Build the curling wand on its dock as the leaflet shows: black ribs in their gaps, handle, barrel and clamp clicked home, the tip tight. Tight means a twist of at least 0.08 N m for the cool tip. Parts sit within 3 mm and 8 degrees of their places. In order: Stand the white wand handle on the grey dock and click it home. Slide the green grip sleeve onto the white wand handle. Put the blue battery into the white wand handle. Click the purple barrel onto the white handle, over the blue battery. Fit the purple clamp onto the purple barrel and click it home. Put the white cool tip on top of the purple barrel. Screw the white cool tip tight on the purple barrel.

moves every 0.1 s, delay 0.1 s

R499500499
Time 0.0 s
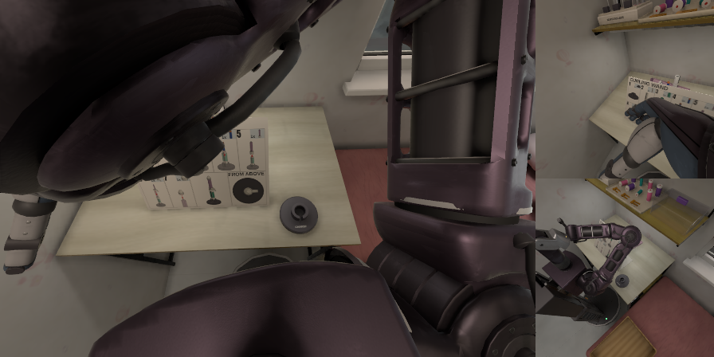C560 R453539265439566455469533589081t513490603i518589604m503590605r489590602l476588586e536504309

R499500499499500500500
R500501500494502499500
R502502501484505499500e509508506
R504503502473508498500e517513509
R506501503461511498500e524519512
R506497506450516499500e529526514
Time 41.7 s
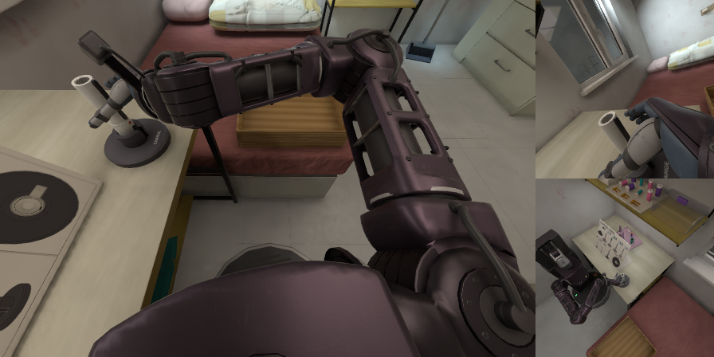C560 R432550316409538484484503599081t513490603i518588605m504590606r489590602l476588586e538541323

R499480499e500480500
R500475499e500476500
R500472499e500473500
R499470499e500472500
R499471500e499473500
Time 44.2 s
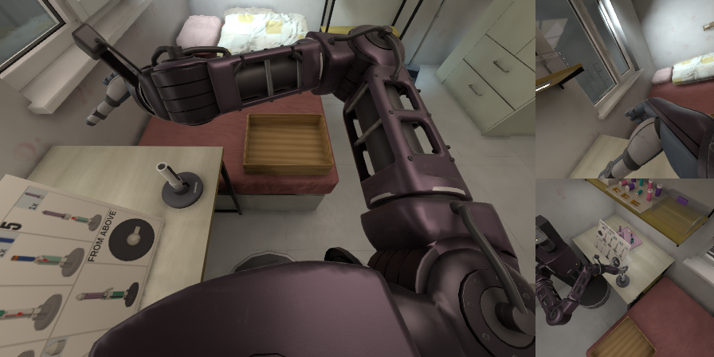C560 R432548316409538484484503599081t513490603i518588605m504590606r489590602l476588586e538539323

R500477499e500476500
R499479499e500478500
R499482499e499481500
R499487499e499486500
R500492499
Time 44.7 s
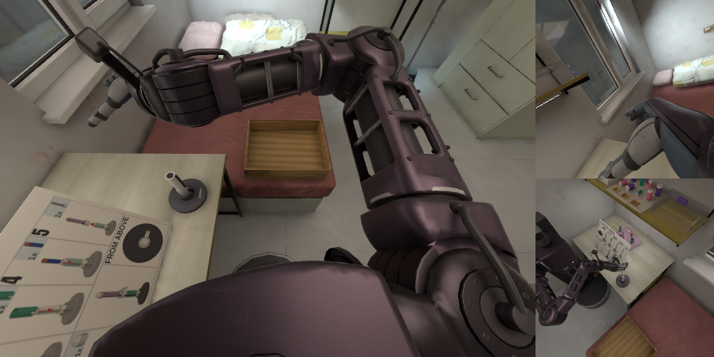C560 R432549316409538484484503599081t513490603i518588605m504590606r489590602l476588586e538541323

hold
hold
R499498499
hold
hold
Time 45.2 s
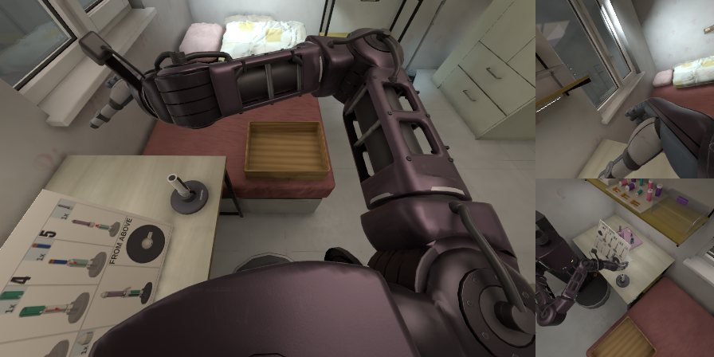C560 R432550316409538484484503599081t513490603i518588605m504590606r489590602l476588586e538541323

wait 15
R499501499t500502501i500499501m500499500r500498500l500499500
R499505499500500499500t500517501i500488500m500488499r500487500l500491505
R500511499500500498500t500516501
R501518500501498493500t500511501i500488500m500489500r500488500
R502525501502496488500m500493500l501491503e503495500
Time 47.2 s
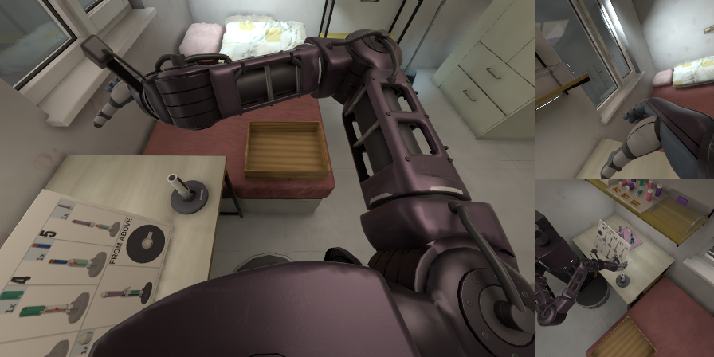C560 R432552316409539484484503599067t512499604i518578605m504581605r490580602l476582589e538542324

R503534503504494481500t500504499i500495500m500495500r500494500l500495501e501487499
R504543504505492476500t500501498m500495500l500496501e496485498
R505549504507491473500t500497499i500499500m500499500e492486498
R506552504508491472500t500504500i500495500m500495500e487488498
R507553504510491472500t500502500i500499500m500498500e480490497
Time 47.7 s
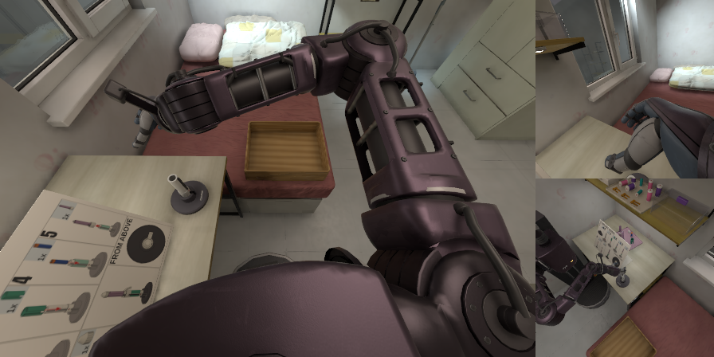C560 R435571317428566479474503597053t513506605i518571605m504573605r490572602l477570593e537538323

R507553505510491472500t500510500i500495500m500498500e477493497
R506553505511490473500t500500499i500502500e472497496
R506554506512490473500e467502495
R505554505514490474500t500497500e465505494
R503552504514491476500e463513493
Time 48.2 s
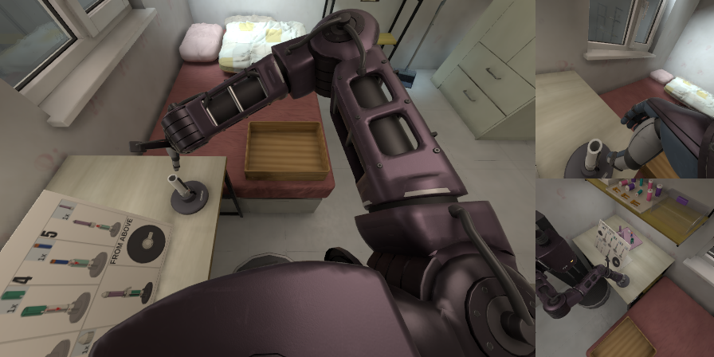C560 R440599321470594485460502591048t513510604i518569605m504570605r490571602l477570593e525536321

R499545501512493481500e468524494
R497536498509495486500e478531496
R496521497505497493500e489526498
R497510497e497520500
R498502498e501512501
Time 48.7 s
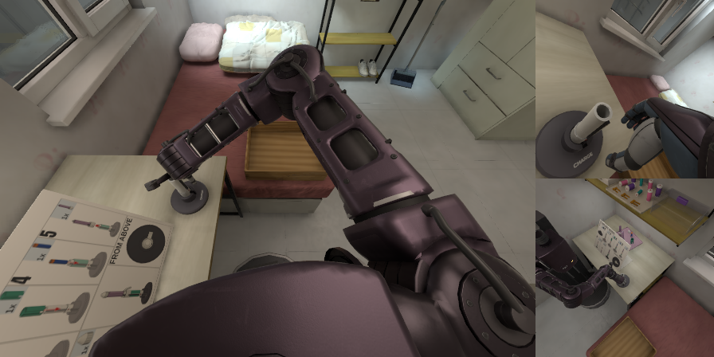C560 R441618322500600500450500586050t513508605i518570605m504570605r490571602l477570593e513546319

R499501498500500500500e503510501
Re503508501
Re504510501
hold
hold
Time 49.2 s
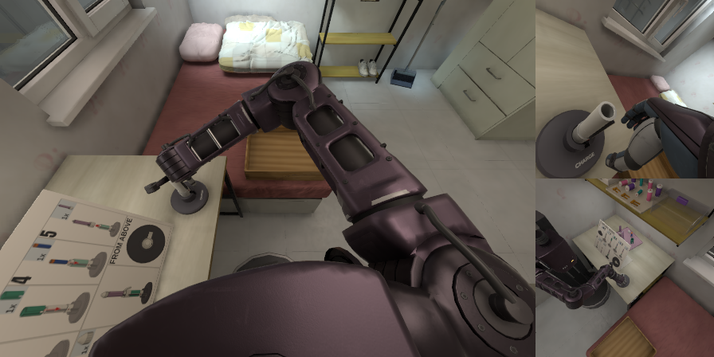C560 R440620321500600500449500586050t513508605i518570605m504570605r490571602l477570593e514552320

hold
hold
R498501499t500504500i500495500m500495500r500495500l499501499
R496503497l499501499e498508499
R493506495t500504500r500495500l500501499e497517498
R489509493t500503500m500499500l500498498e495524496
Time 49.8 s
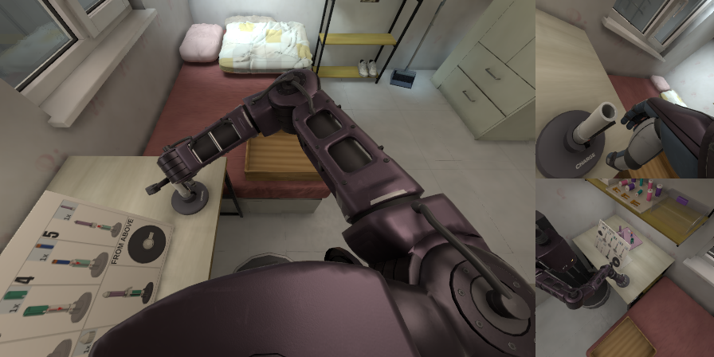C560 R440621321500600500450500586044t513511605i518567605m504567605r490568602l477569593e513554319

R486511491t501513498i500494499m500497499e491527493
R483514490t500505499i500497500m500499500e487528490
R484513490t500499500i500501500l499501499e487528489
R486511491e491525490
R491508493e494519492
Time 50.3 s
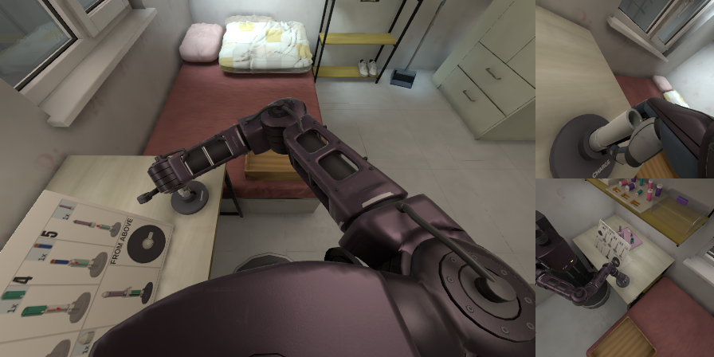C560 R433627317500600500450500586035t513517604i518564605m504565605r490566602l477567591e508569315

R495505496i500501500e496515494
R498502498e498511496
R499501499e500509497
Re501508498
hold
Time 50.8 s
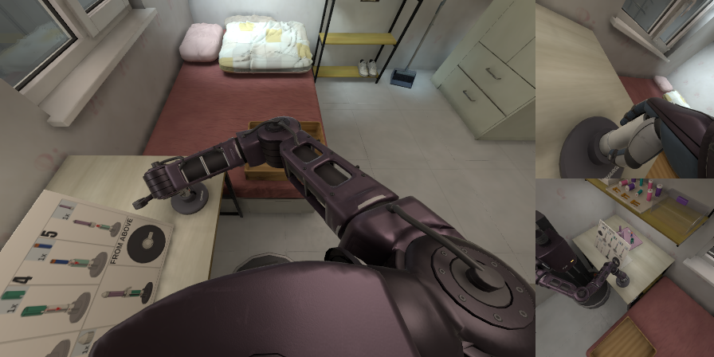C560 R430629316500600500450500586039t513514605i518565605m504565605r490566602l477567592e508574313

hold
hold
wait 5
Rt500505500i500495500m500495500r500495500l500494500
hold
Rt500505500m500495500r500495500
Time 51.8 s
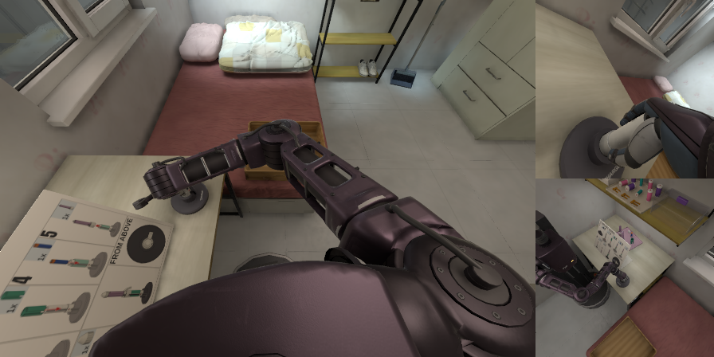C560 R430628316500600500450500586035t513516605i518563605m504563605r490564602l477565592e508574313

Rt500505500i500496500m500495500r500495500l500495500
Rt500504500i500496500m500495500r500495500l500495500
Rt500504500i500496500m500495500r500495500l500495500
Rt500500499i500496500m500495500r500495500l500495500
Ri500496500m499500500r500495500l500495500
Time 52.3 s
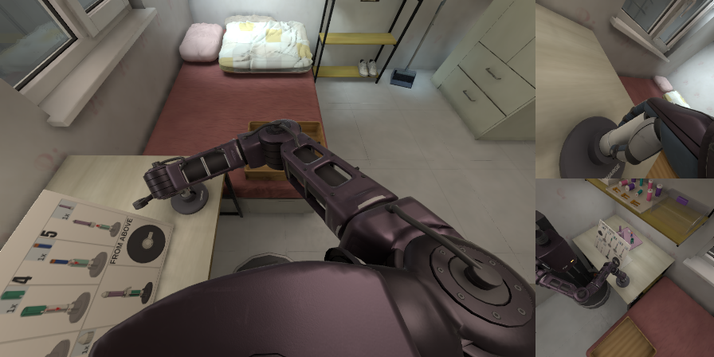C560 R430628316500600500450500586024t513520605i518557605m504556606r490556602l476556592e508574313

R500500500t500506499i500499500m500499500l500497500
Rt501515497i499497499m500498499
Rt501519495i499495498m500496498
Rt501513497
Ri500493498m500494498r500499500l500499500
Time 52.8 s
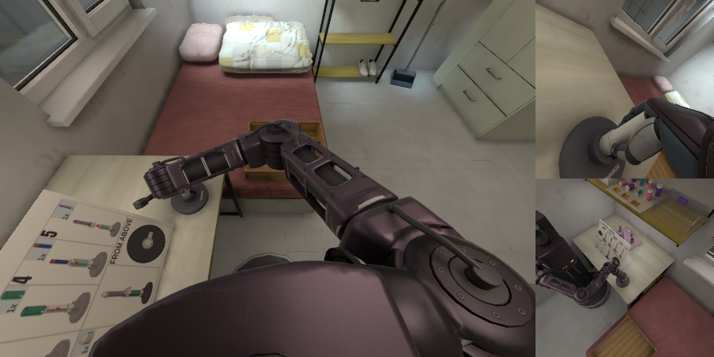C560 R430628316500600500450500586022t513523604i517557605m503557606r490552602l476553592e508574313

hold
hold
R501503499501501501500
R502506498
R502509498501500501500t500513496
R501511499t501515496i499492498
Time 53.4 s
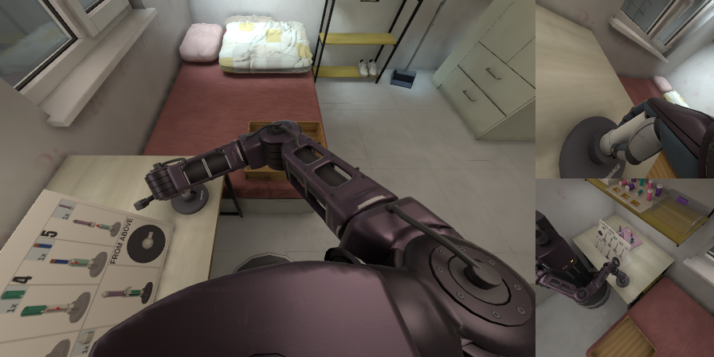C560 R431629316499600501450498587021t513522604i518557605m503556605r490551602l476552592e508575313

R500514500t501517495i499491498m501494498e501513495
R500515500e502516494
R501516500t501518495e502516494
R500517500e502515494
hold
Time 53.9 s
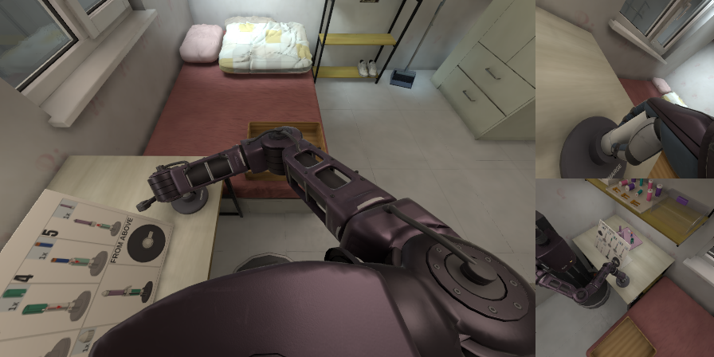C560 R430630317497600503450496586021t513523604i517557605m503556605r490551602l476552592e509579313

hold
hold
R501516501
R501513501
R501509501
R501506500
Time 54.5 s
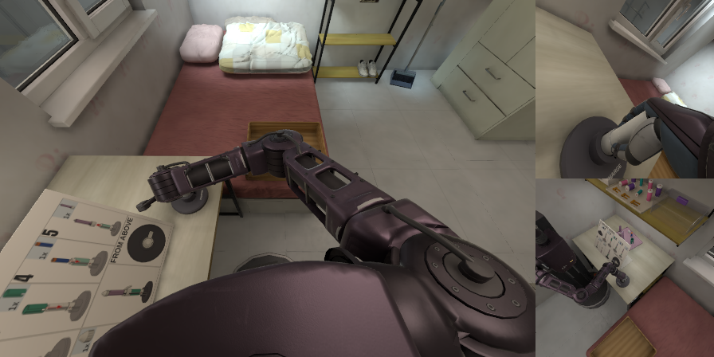C560 R430630317497600503450496586021t513523604i517557605m503556605r490551602l476552592e509580312

R501504500
R501504500
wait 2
R500503500
R500502500
R500500500
R500498500
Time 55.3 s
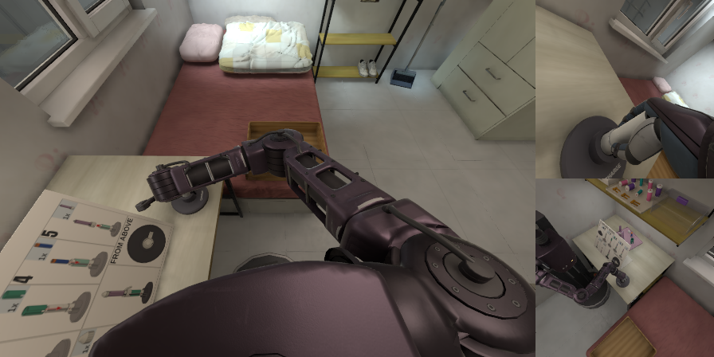C560 R431629316498600502450498586021t513523604i517557605m503556605r490551602l476552592e510579312

R500498500
R500497499e500495502
R500496499e499493503
R500496499e499493503
R500498499
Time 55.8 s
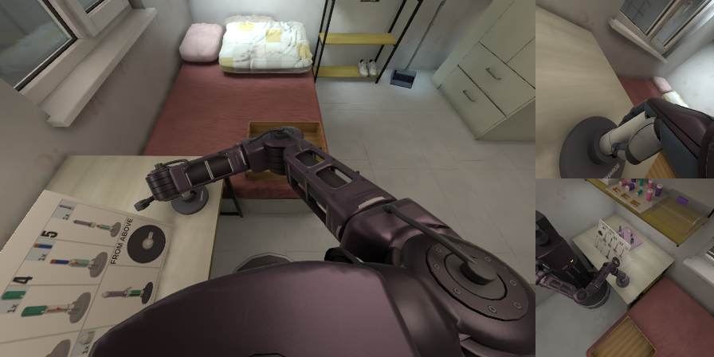C560 R431628316498600501450498587021t513523604i517557605m503557605r490551602l476552592e510577313

hold
hold
hold
R500499499e497486504
Re493471507
Re490462507
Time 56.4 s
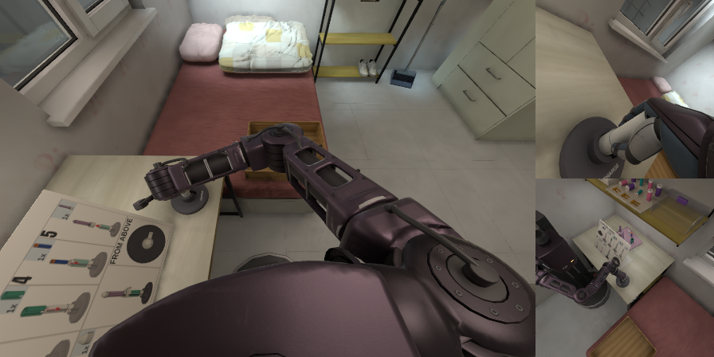C560 R431627316498600501450498587021t513523604i517557605m503557606r490551602l476552592e509575313

Re488461504
Re486461501
Re488469499
hold
hold
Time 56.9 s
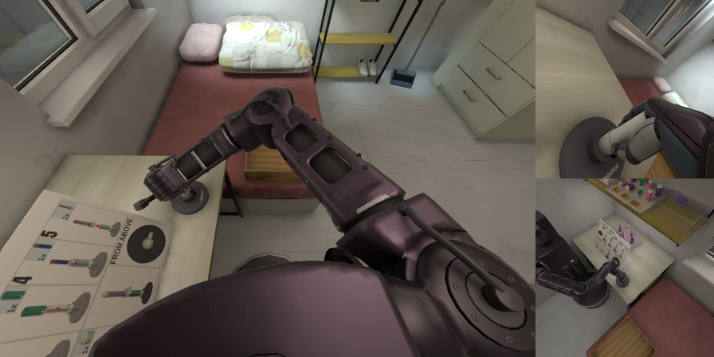C560 R431628316498600502450498587021t513523604i517557605m503557606r490551602l476552592e503558315

hold
R500496499
R500490499e504500502
R500483499e506502503
R500479499e509503504
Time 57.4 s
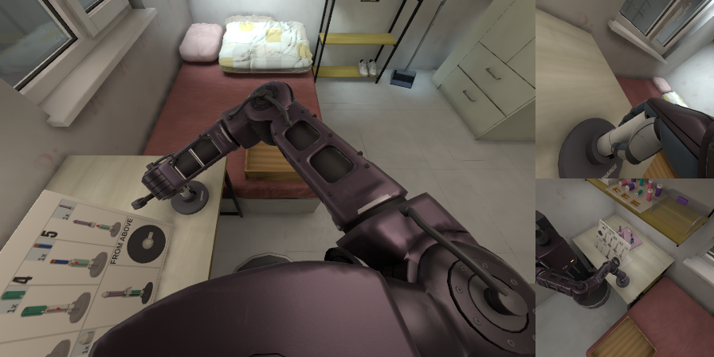C560 R431625316498600501450498587021t513523604i517557605m503557606r490551602l476552592e503556315

R500483499e507503503
R500490500e505503502
R500496499e504507501
Re502508500
R500499499
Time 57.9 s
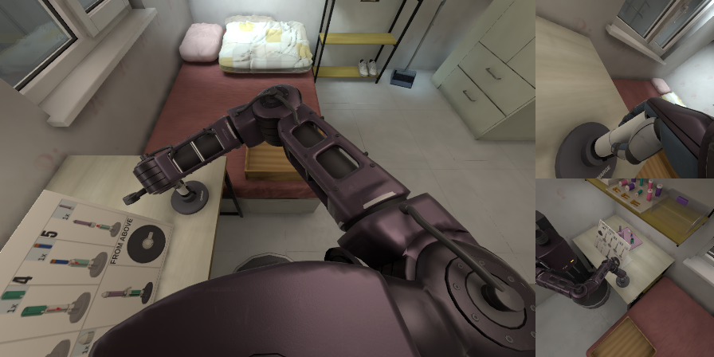C560 R431619315498600501450498587021t513523604i517557605m503557606r490551602l476552592e507559316

Re502507500
hold
hold
hold
R500500499500497500500
R500501499500495500500e506508501
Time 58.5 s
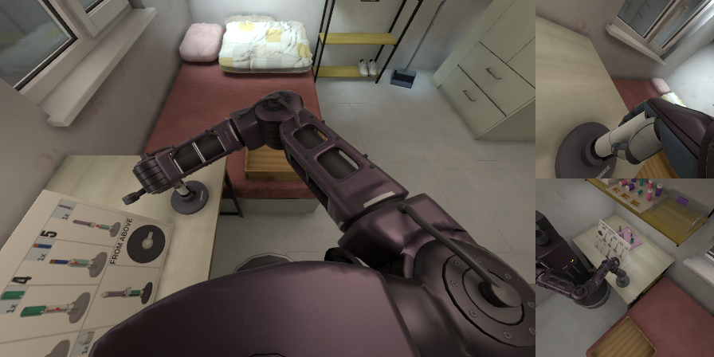C560 R431619316498600501450498587021t513523604i517557605m503557606r490551602l476552592e507561316

R500501499500493501500e509510502
R500502499500494501500
R500505499500496500500e505510500
R500507499e503514498
R500510499e503517497
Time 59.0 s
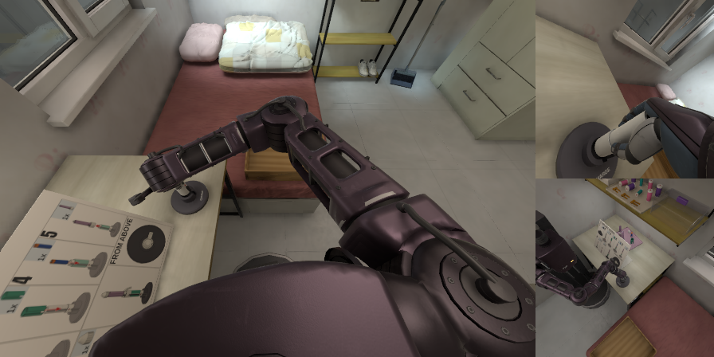C560 R431621315498600501442498582021t513523604i517557605m503557606r490551602l476552592e510566316

R500511499e501516496
R500514499e502520495
R499514499e503522494
R500512499
R500507499
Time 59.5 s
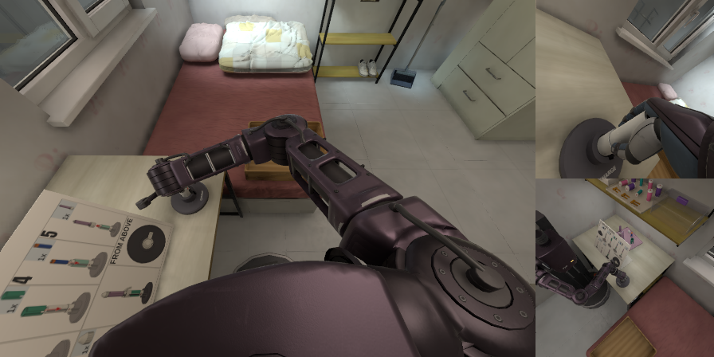C560 R431626315498600501442498582021t513523604i517557605m503557606r490551602l476552592e511574314

R500503500
hold
R500501499
hold
R500500499
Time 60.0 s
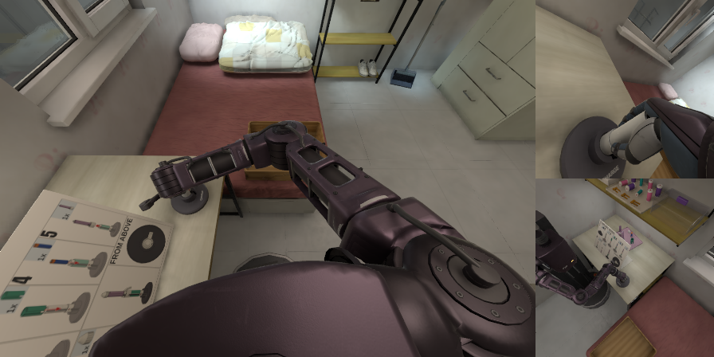C560 R431629316498600501442498582021t513523604i517557605m503557606r490551602l476552592e511576314

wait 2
R500502499
R500506499
R500509499
R500512499e501513495
R500514499e502516494
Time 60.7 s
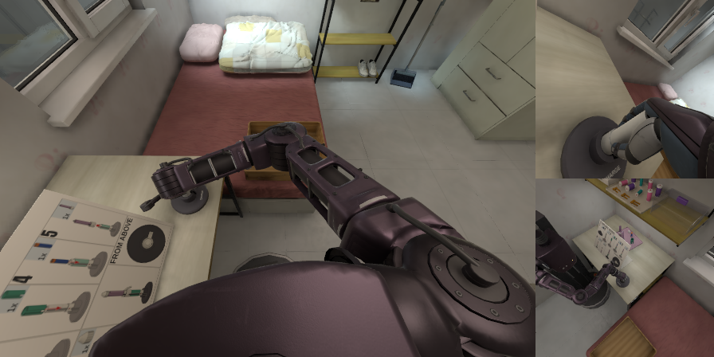C560 R430630316497600502442497581021t513524604i517557605m503557605r490551602l476552592e511577314

R500516500e502517493
R500517500
R500517500
R500518500
hold
hold
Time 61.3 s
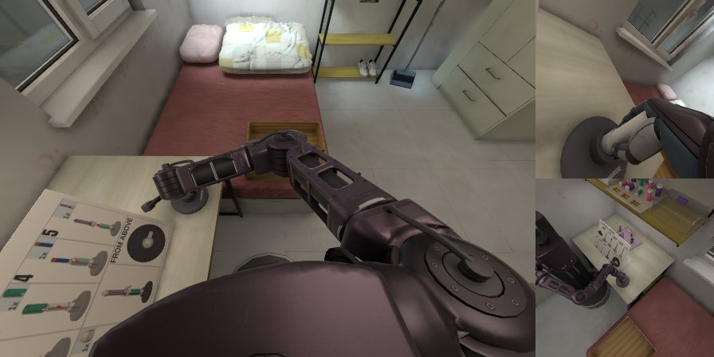C560 R430630316496600502442496581021t512523604i517557605m503556605r490551602l476552592e511580313

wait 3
R500518499
hold
R501518499
R501517500
hold
R500517501
R500513500
R500509500
R500506500
R500503500
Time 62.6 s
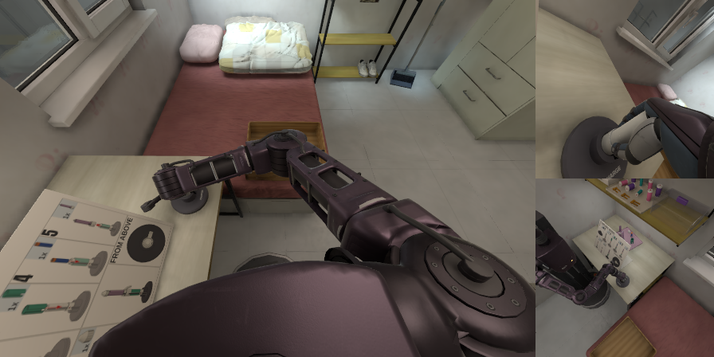C560 R430630316497600502442497582021t512523604i517557605m503557605r490551602l476552592e511580313

hold
R500503500
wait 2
R500502499
R500501499
R500499500
R499498500
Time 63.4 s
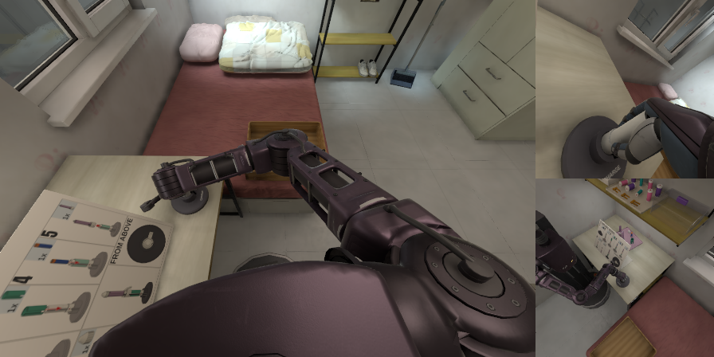C560 R431629315498600501442498582021t513524604i517558605m503557605r490551602l476552592e512580312

R499497500
R500496499
R500495499
R500494499
hold
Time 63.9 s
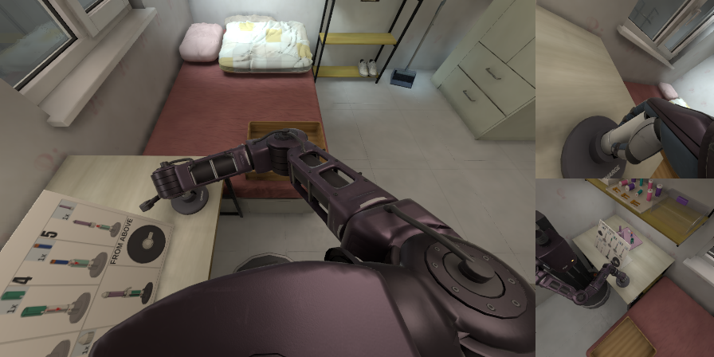C560 R431629315498600501442498582021t513523604i517557605m503557606r490551602l476552592e512580312

R500494499
hold
hold
hold
R500498499
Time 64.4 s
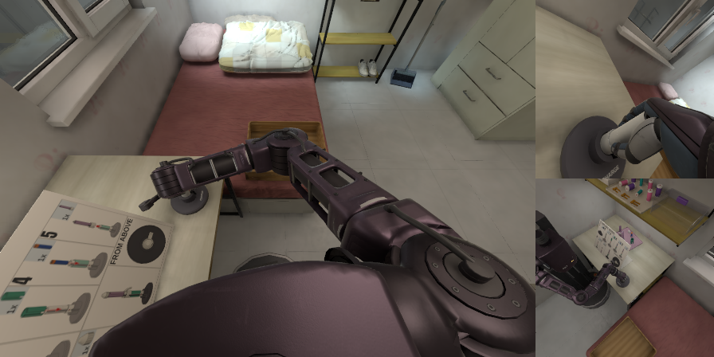C560 R431628315498600501442498582021t513524604i517558606m503557606r490551602l476552592e512579312

R500500499
R500501499
R500501499
hold
hold
Rt500513496i500493498m500495498
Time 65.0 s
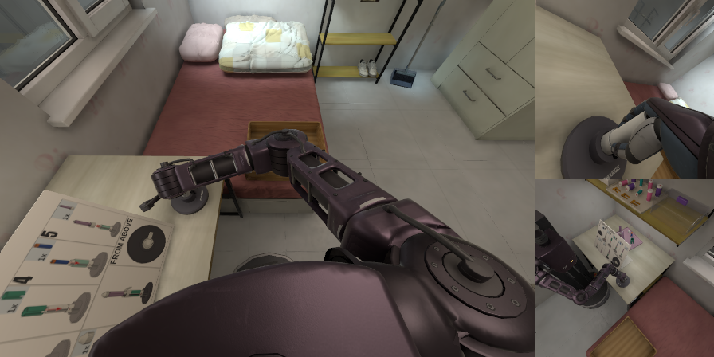C560 R431629315498600501442498582022t513523604i518558605m503557606r490551602l476552592e512580312

Rt500504499i500497499m500498499
Rt500499500i500501500m500501500r500501500l500501500
Rt500497500i500503500m500503500r500504500l500504500
Rt500495500i500505500m500505500r500506500l500506500
Rt500482499i500517499m500516499r500517500l499519501
Rt500484500i500513500m500514500r500515501
Rt500489500i500509500m500510500r500513500l500512500
Ri500501500r500508500l502506499
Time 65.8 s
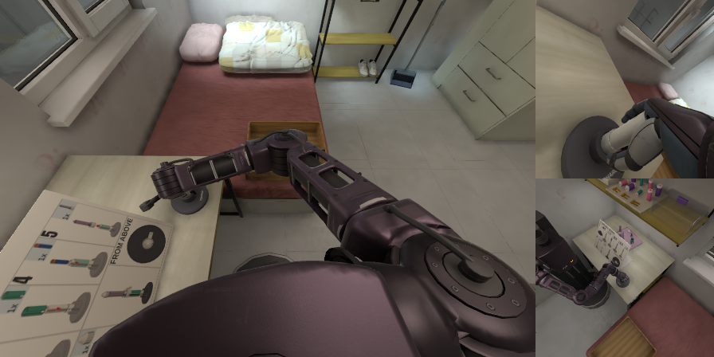C560 R431629315498600501442498582053t513507604i518573605m503572605r490567603l475571593e512580312

hold
R501500500
R504497502
R508493505e509492507
R516485511e515480514
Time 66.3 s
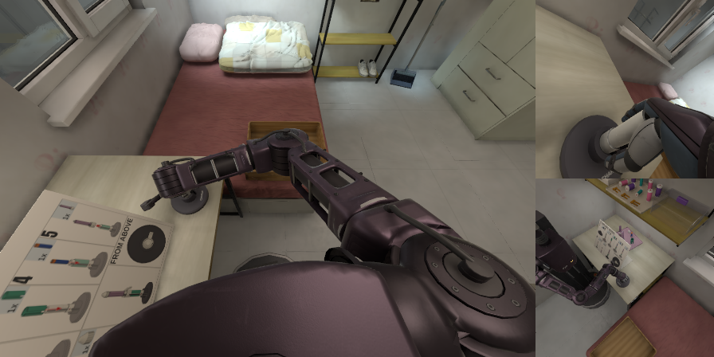C560 R432629316498600501442498582055t513506604i518572605m503573606r490573602l477575592e512580313

R522479516500498500500e522466520
R528476523499491499500e533459522
R531475527498482498500
R534474531497474497500
R535474533498469496500
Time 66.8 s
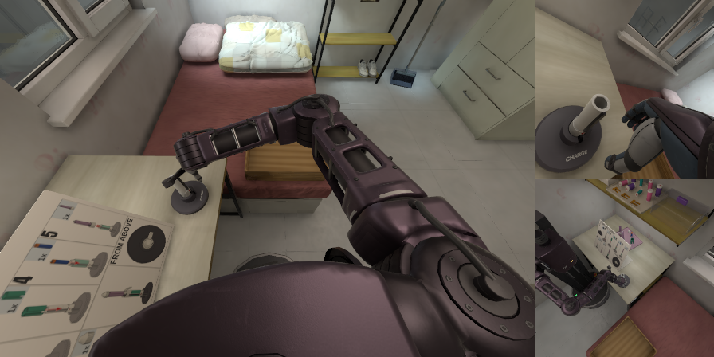C560 R446617328500600499426501568055t513506604i518572605m503573606r490573602l477575592e530563322

R533476533500468497500
R532481530503468497500
R532488527506468497500
R532494524508468497500
R532498522511468498500
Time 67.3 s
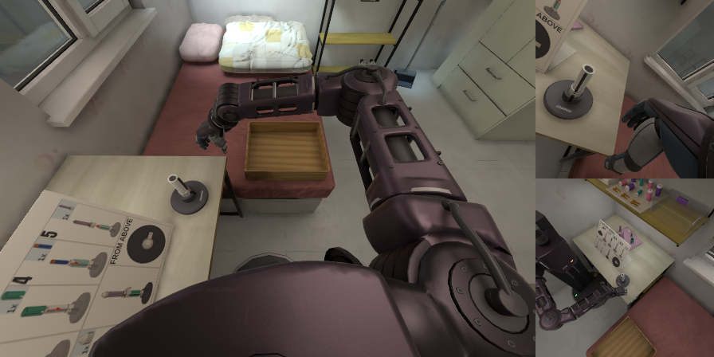C560 R461609342505600504403503526055t513506604i518572605m503573606r490573602l477575592e545554323

R531501520512469500500
R530504518513470502500
R528507517512471504500
R524507514511475504500
R518506510509480504500
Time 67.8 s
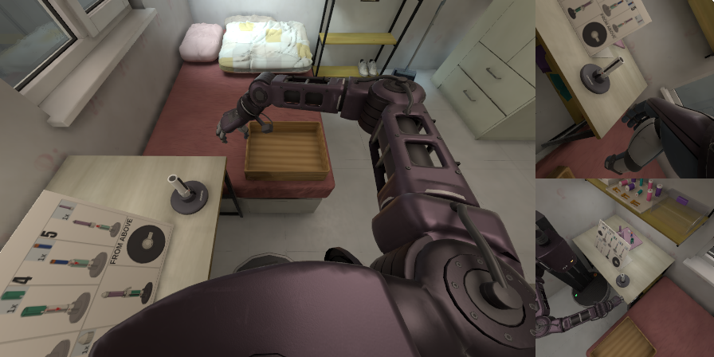C560 R476611353493596525404500473055t513506604i518572605m503573606r490573602l477575592e559559320

R511504506506487502500
R505502503503493501500
hold
R500500499
R500500499
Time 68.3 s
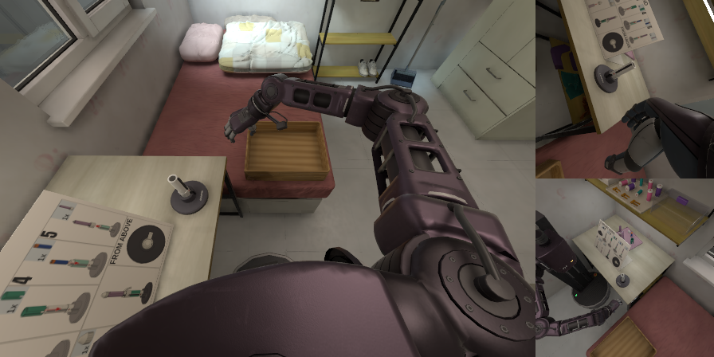C560 R480612355487595529408500461055t513506604i518572605m503573606r490573602l477575592e561562319

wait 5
R498499499
hold
hold
hold
hold
B501500504
B503501511
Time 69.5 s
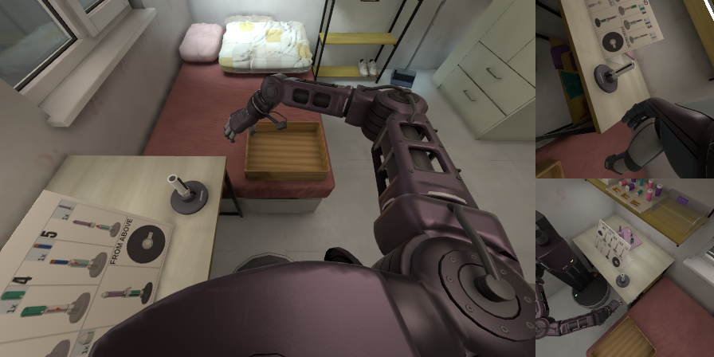C560 R479612355487595529408500461055t513506604i518572605m503573606r490573602l477575592e561562320

B506502521
R499500499 B509503529
B511503537
B513504545
B515505553
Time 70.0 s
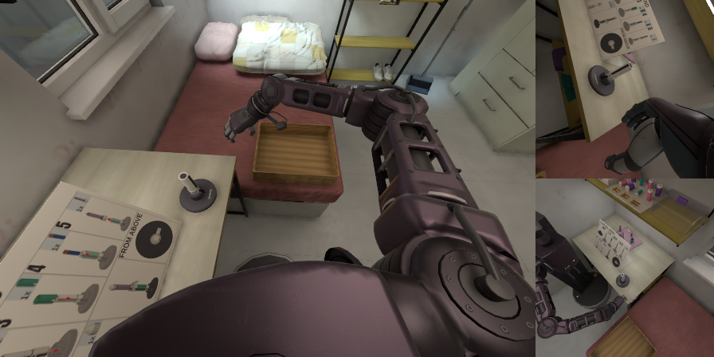C560 R479612355487595529408500461055t513506604i518572605m503573606r490573602l477575592e561562319

B517505559
B518506564
B520507570
B521508576
B523508580
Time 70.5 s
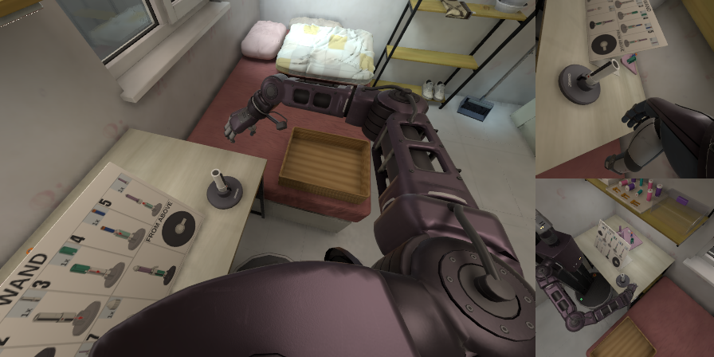C560 R479612355487595529408500461055t513506604i518572605m503573606r490573602l477575592e561562319

B524508584
B524508585
B524509587
B525509587
B525509589
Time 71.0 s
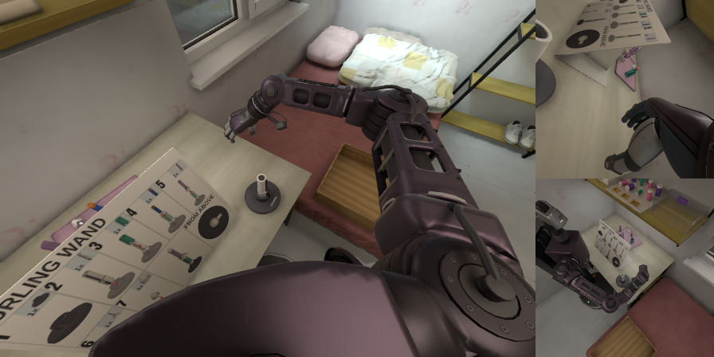C560 R479612355487595529408500461055t513506604i518572605m503573606r490573602l477575592e561562319

B524509586
B524509585
B524508583
B522507579
B521507574
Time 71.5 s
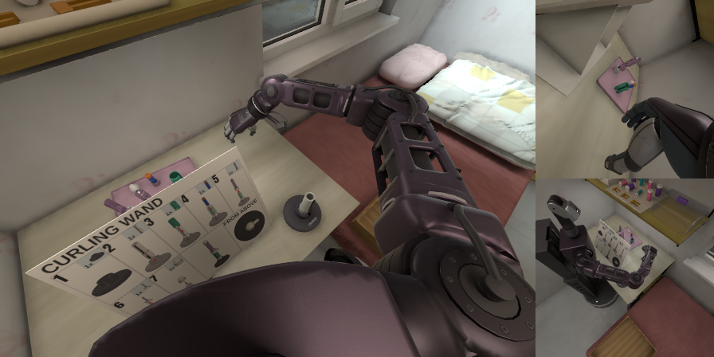C560 R479612354487595529408500461055t513506604i518572605m503573606r490573602l477575592e558562322

B520507570
B518506564
B516505558
B514505550
B512504542
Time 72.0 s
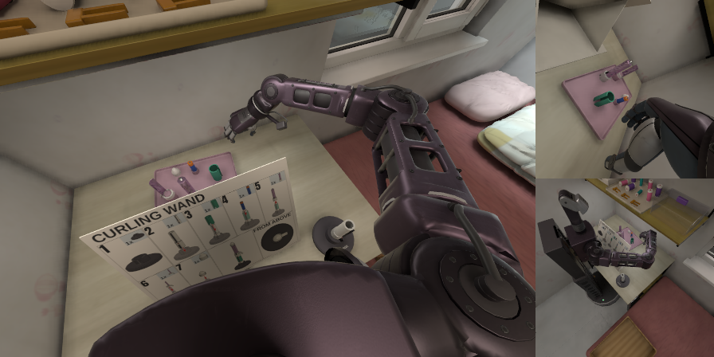C560 R479612354487595529408500461055t513506604i518572605m503573606r490573602l477575592e560562321

B510503535
B508502527
B505501518
B503501509
hold
